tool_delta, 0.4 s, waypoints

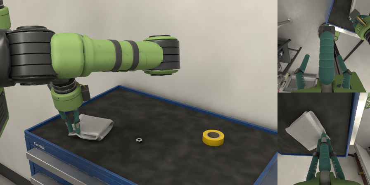R -201 520 921, 7 98 19, -31 20 -93, 15. L -393 310 937, 0 100 0, 99 0 13, 102. Camera 1517, -1 41 91, 100 2 0

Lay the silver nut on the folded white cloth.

R516509461481500500515 L500500500
